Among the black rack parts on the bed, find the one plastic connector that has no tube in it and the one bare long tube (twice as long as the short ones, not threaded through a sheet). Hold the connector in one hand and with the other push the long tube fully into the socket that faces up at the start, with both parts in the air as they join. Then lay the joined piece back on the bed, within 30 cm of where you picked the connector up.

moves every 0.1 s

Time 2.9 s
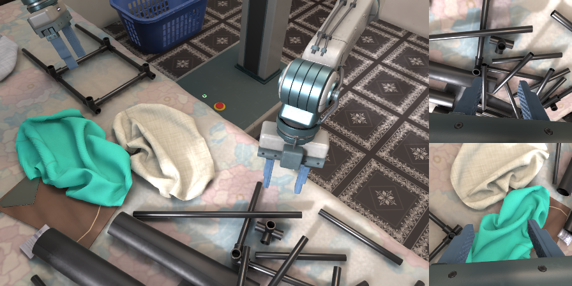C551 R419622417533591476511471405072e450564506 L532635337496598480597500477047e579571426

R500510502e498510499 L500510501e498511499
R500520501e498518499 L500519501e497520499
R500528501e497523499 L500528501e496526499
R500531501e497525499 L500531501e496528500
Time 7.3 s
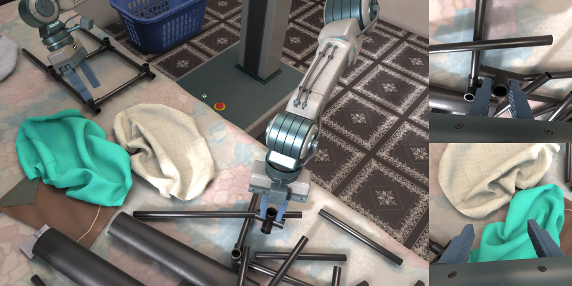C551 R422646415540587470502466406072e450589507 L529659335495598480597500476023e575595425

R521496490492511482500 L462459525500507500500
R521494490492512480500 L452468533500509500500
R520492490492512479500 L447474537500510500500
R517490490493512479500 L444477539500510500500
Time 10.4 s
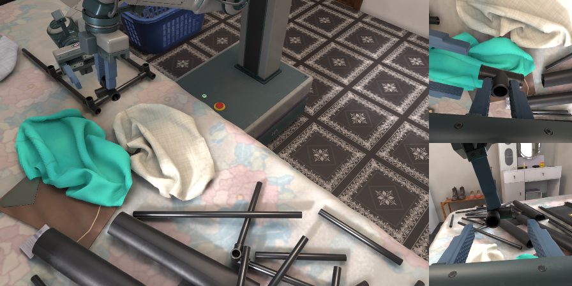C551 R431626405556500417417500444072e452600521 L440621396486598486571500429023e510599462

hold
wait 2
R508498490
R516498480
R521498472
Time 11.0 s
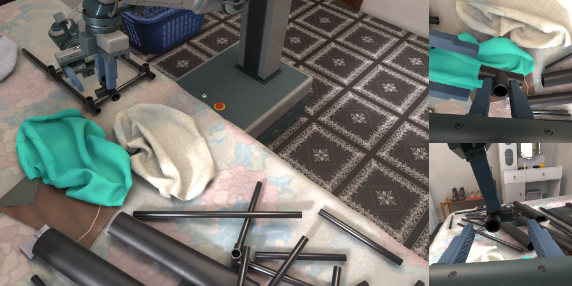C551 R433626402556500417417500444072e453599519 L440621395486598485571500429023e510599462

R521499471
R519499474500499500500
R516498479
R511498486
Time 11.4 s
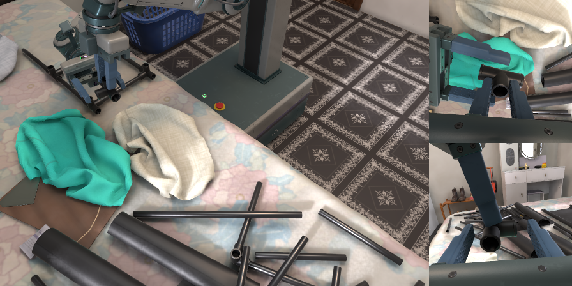C551 R440626393557500418418500443072e452593511 L440621395486598486571500429023e510599462

hold
hold
R500498501500501500460
R500498501500501500460
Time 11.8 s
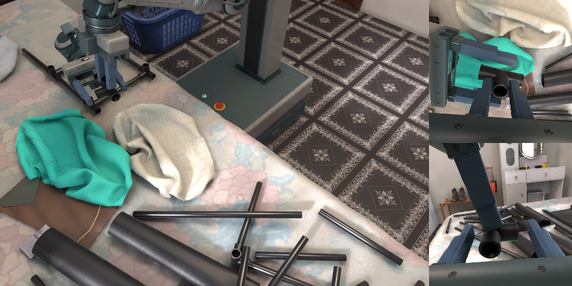C551 R440626391557500418418500443072e452592509 L440621395486598486571500429023e510599462

R500498501500500500460
R501498501500500500460
R500498501500500500460
R500498501500500500490
R500498501500500500490 L501499501500500500519
R500498501500500500490
hold
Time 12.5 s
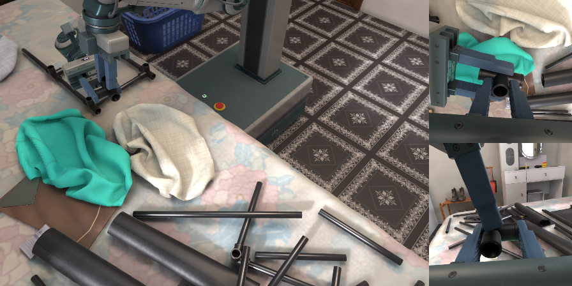C551 R441626391557500418418500443043e453592510 L440621395486598486571500429023e510599462

hold
hold
L500498501
L500496501
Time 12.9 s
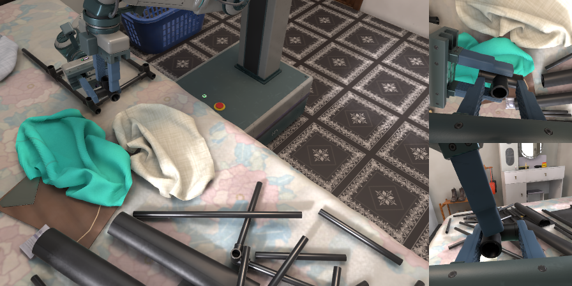C551 R440626391557500418418500443043e453592510 L440621395486598486571500429042e510599462

L500487501
L503477499500501500500
L514475494500504500500
R501499501500500499500 L528481487500507499500
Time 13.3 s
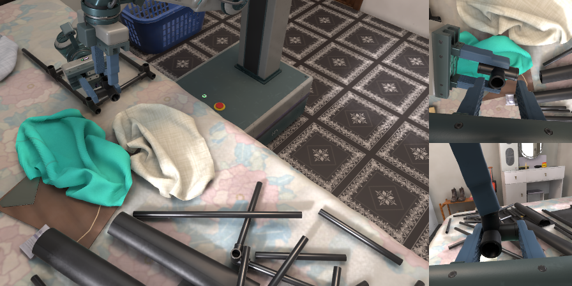C551 R440626391557500418418500443043e453592510 L442615394485598486569500428042e509599460

R501499501502500497500 L542496480500510499500
R502499501505500493500 L549510476500511499500
R502500502508500488500 L553520474500512499500
R502500503511500484500 L554524474500513499500
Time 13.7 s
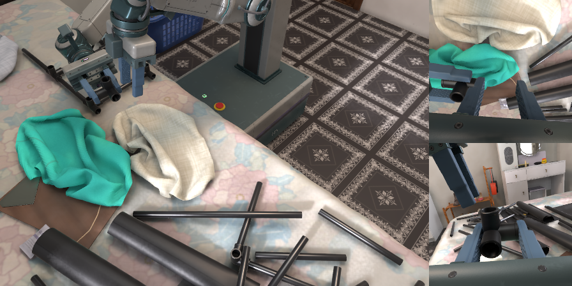C551 R441626391557500418418511444043e453592510 L458619387485598488560499420042e522602453

R501500504513500481500 L554524474501513499500
R501500504514499480500 L554524474501513498500
R501501504515499479500 L554524473501513498500
R502501503515499479500 L554525474500513498500
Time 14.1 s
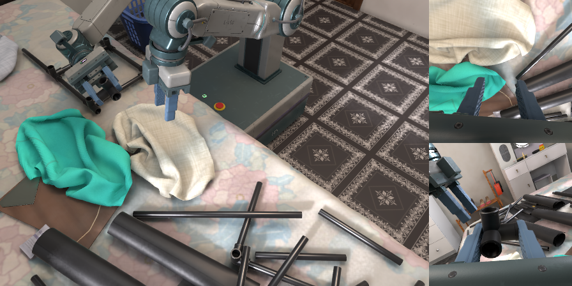C551 R441627392557500418424538447043e453593510 L475627378485598491547499412042e540605444

R502501503515500479500 L555525474500513499500
R502500503514500480500 L555524474500513499500
R502500504514500480500 L555524474500513499500
R501500504514499480500 L554524474500513499500
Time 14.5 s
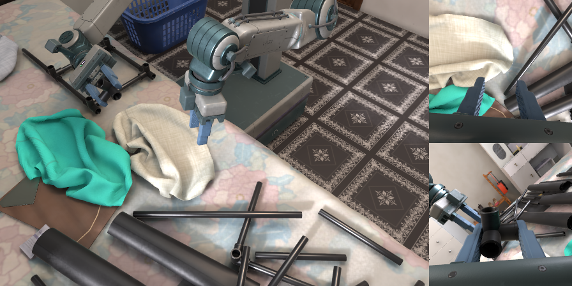C551 R441627393557501418434559454043e453593510 L491634370485599493535499406042e559604438

R501501504515499479500 L554525474500513498500
R501501504515499479500 L554524473500513498500
R502501504515500479500 L554524474500513498500
R502500504514500479500 L554523474500513499500
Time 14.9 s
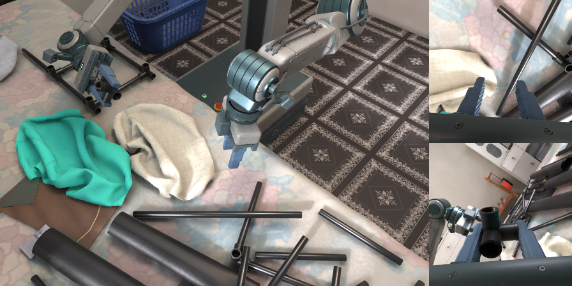C551 R442628394558501419453582468043e453593511 L510644360486599496519499402042e574600432

R502500504514500479500 L554524474500513499500
R501500503514500480500 L554524474500513499500
R501501503514499480500 L554525473500512499500
R501501503514499480500 L553527474500512499500
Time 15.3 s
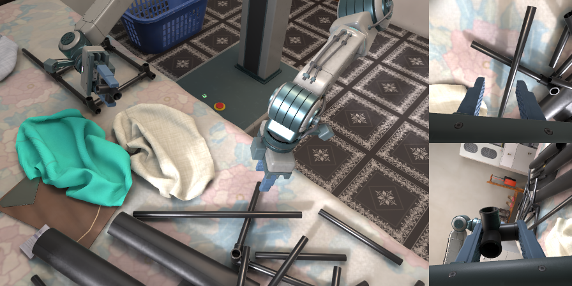C551 R442629394559501419474595482043e453594511 L528653351487599499504499400042e584595428

R501500504514499480500 L550529476500510499500
R501500504513500482500 L545531479500507499500
R501499503510500485500 L535528484500504499500
R501499502507500489500 L526523488
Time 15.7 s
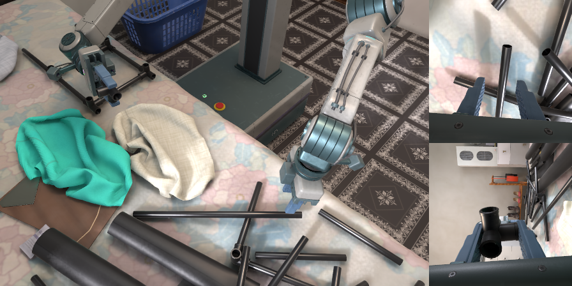C551 R443629395559501419491599494043e453594511 L541662345487599500497500400042e587592425

L515514493
R500498502502500497500
R500498502
L501499501499500500500
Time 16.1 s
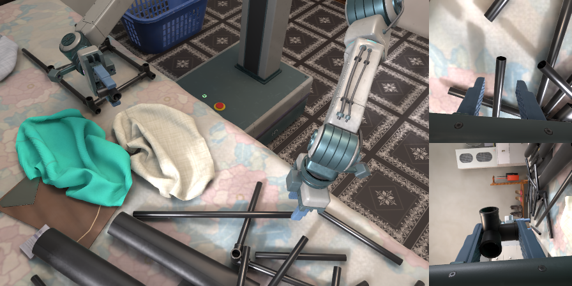C551 R443629395559500419497600498043e453594511 L545666343488599500496500400042e586591424

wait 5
L499497501
R500498502
hold
hold
hold
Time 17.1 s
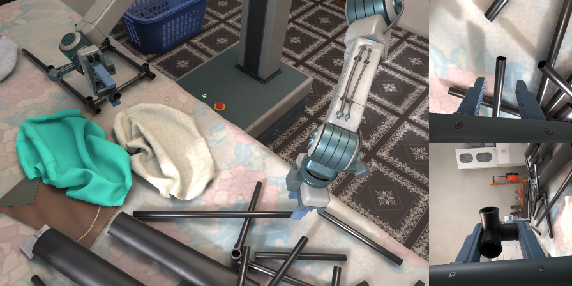C551 R443629395559500419497600498043e453594512 L545666343488599500496499400042e587591424

R500498501 L491507502
L483517502
L480524503
L482525502
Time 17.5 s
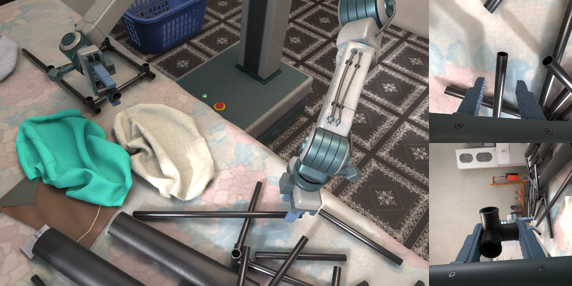C551 R443629395559500419497600498043e453594511 L542669343488599500496499400042e581593424

L488523502
L492521502
L497513501
hold
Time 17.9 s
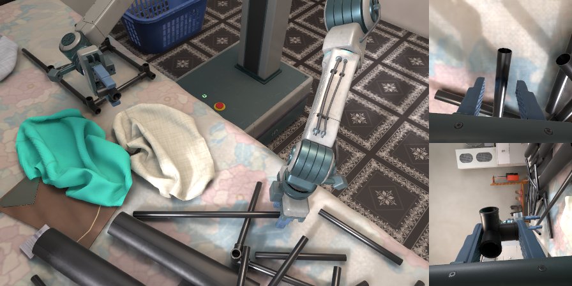C551 R443629395559500419497600498043e453594511 L538678343488599500496500400042e575594424

hold
L500499501500500500460
L500499501500500500460
L500498501500500500460
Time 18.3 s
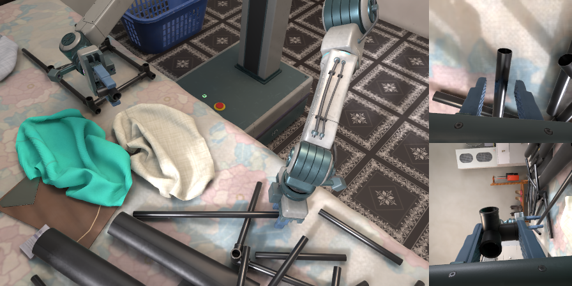C551 R443629395559500419497600498043e453594511 L537679343488599500496500400038e574594424

L500498501500500500462
hold
hold
L501495501
L502484501
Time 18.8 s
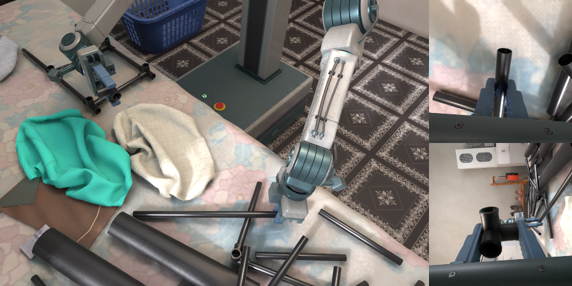C551 R443629395559500419497600498043e453594511 L537679343488599500496500400014e574594424

L504470501
L505455501
L504445501
L497441503500498500500
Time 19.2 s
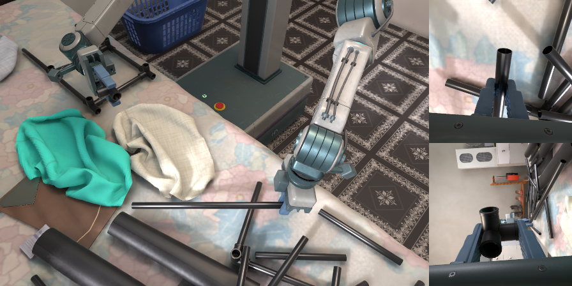C551 R443629395559500419497600498043e453594511 L539665343488599500496499400014e582593425

L486443506500497500500
L466453510500494501500
L450464514500492502500
L437474517500490502500
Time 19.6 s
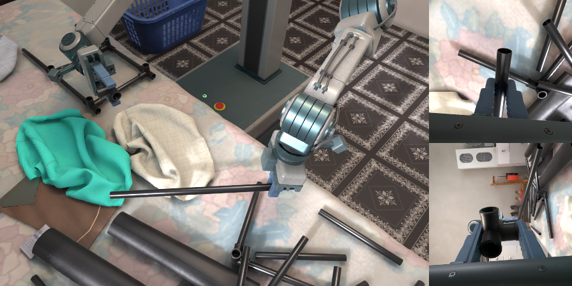C551 R443629395559500419497600498043e453594511 L528651346487599499503499400014e583592424

L431480519500490502500
L429483519500489502500
L428483519500489502500
L428483519500489503500
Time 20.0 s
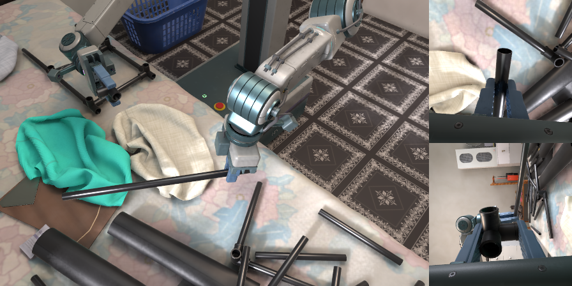C551 R443629395559500419497600498043e453594511 L508646351486599497514499401014e568597427

L428483519500490503500
L428484519500490503500
L429484519500489502500
L429484519499489502500
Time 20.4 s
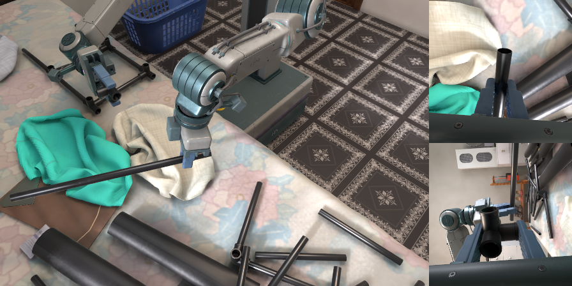C551 R443629395559500419497600498043e453594511 L485641357484599496526500403014e549599430

L429483519499489502500
L428483519499490502500
L429483519499489502500
L429484519500489502500
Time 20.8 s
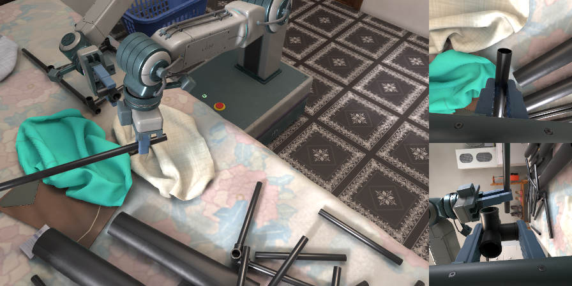C551 R443629395559500419497600498043e453594512 L459636363483598493539500408014e530596434

L429484519500489502500
L429483519500490503500
L429483519499490503500
L432483521499490502500
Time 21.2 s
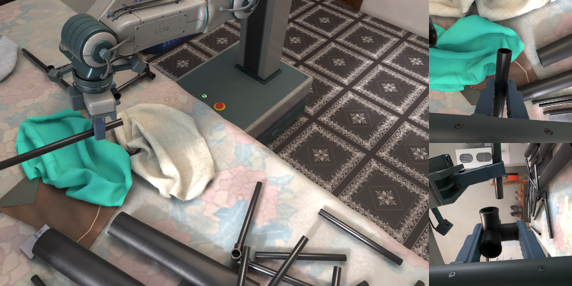C551 R443629395559500419497600498043e453594511 L438632368482598491549501413014e512589437

L437484523499490502500
L453487528499492502500
L472491533500494502500
L492495534500497501500
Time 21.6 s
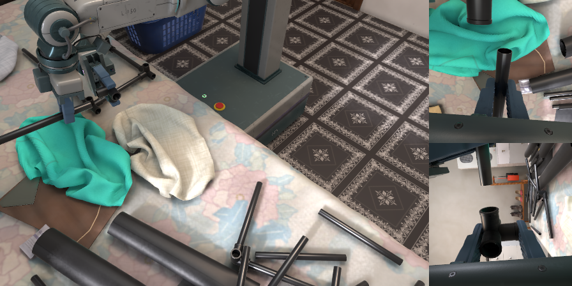C551 R442630395559500419497600498043e453594512 L421628378481598489558502418014e500582442

L503497530
L506499521
hold
hold
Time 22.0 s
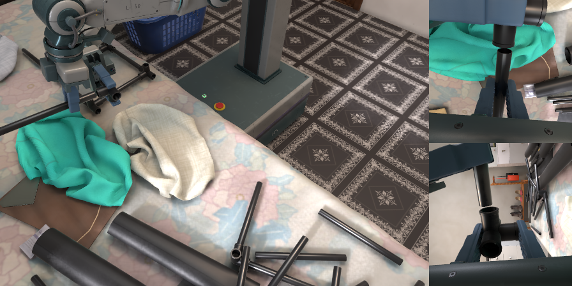C551 R443629395559500419497600498043e453594512 L422628384481598489558502419014e500587448

L501499502
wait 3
L500498501
hold
R501498501
hold
hold
L501499501499500501500
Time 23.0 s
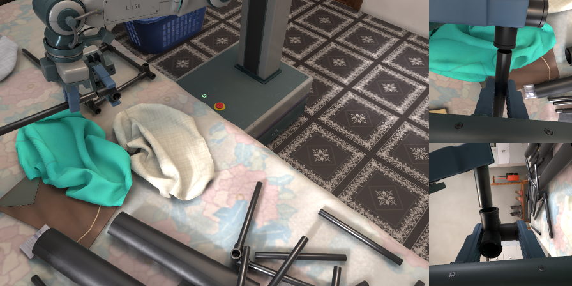C551 R443629395559500419497600498043e453594512 L422628384482598489558502419014e500587449

L501500502
L504501504
L506500506
L510499508
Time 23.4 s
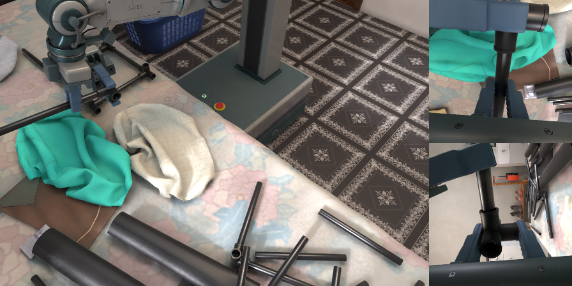C551 R443629395559500419497600498043e453594512 L422629385481598488558502419014e501589450

L513499510
L515499511
L516500512
L513500512504499501500
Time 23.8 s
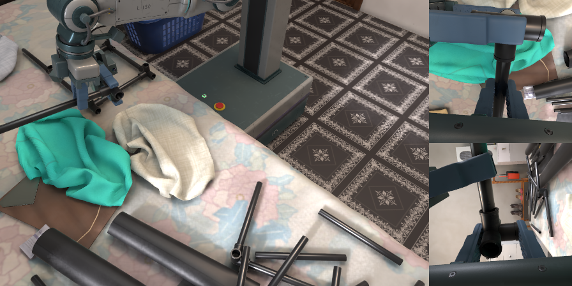C551 R444630396560500420497600498043e454595512 L426629387479597487558501418014e504593453

L510500510508500503500
L507500509511500505500
L506500508513500505500
L506500507513500506500
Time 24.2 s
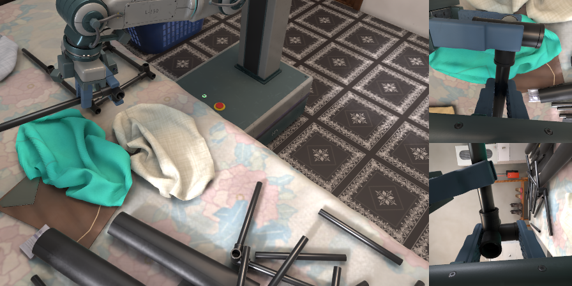C551 R444630396561500420497600498043e454595512 L427629388473596494557511419014e507594451

L506499508514501506500
L506499508513501506500
L506499508513501506500
L505499507513501506500
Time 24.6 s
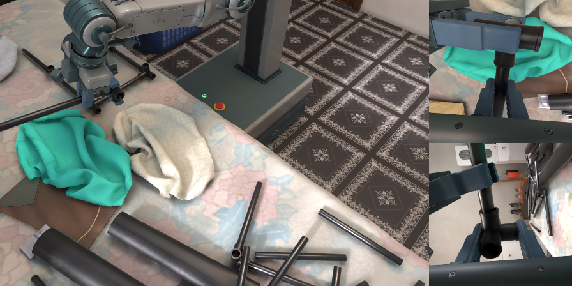C551 R444630396561500420497600498043e454595512 L427629389465593506555526420014e511594447

L505500507514501506500
L505499507514501506500
L506499507514501507500
L506499508513501507500
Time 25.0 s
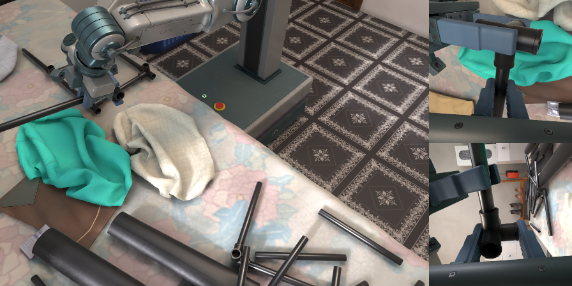C551 R444630396560500420497600498043e454595512 L427629389458589517552539424014e514594443

L506499508513501507500
L505499508513501506500
L505499508514501506500
L505499507514501506500
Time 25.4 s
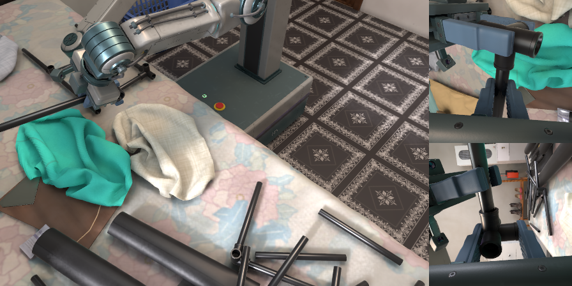C551 R444630396561500420497600498043e454595512 L427628390450582529546554430014e517594439

L505498507514501507500
L505498507513501507500
L505498507513501507500
L505498507513501507500
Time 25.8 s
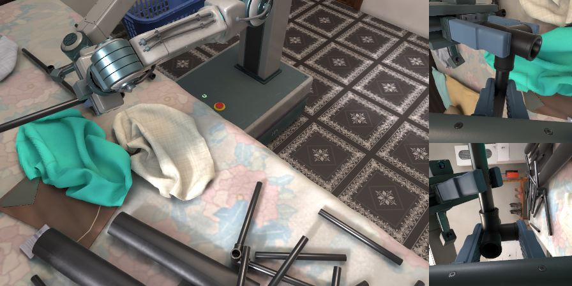C551 R444630396561500420497600498043e454595512 L427628391444574538541565436014e520593436

L505498508514501507500
L505498507514501507500
L505498506513501507500
L505497506513502507500
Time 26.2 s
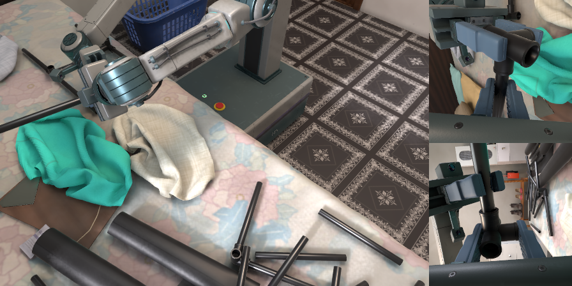C551 R444630396560500420497600498043e454595512 L427628391437561548534577446015e522592433

L505498506512502506500
L505498506506501502500
L504499505499500497500
L504499504493500493500
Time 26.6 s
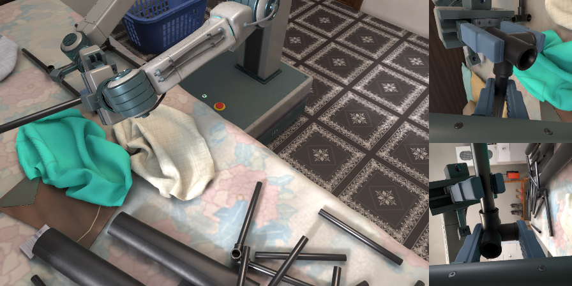C551 R444630396560500420497600498043e454595512 L428628392435555552530582451014e522591432

L504500504491500491500
L505500504491500491500
L505500504491500491500
L505500503490500491500
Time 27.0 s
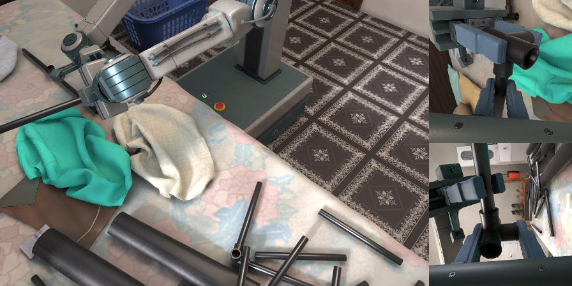C551 R444629396560499420498600497043e454595512 L428628392439564546536574444014e522593435

L504500503490500491500
L504500503490500490500
L504500503490500490500
L505500503490500490500
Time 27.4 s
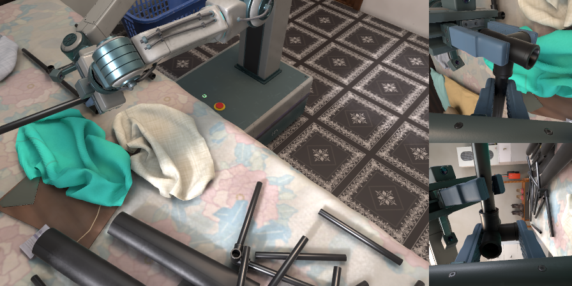C551 R444629396560499420498600497043e454594512 L428628391446576536543562435015e520594438

L504500503490500491500
L505500503490500491500
L504500503490500491500
L504500503489500491500
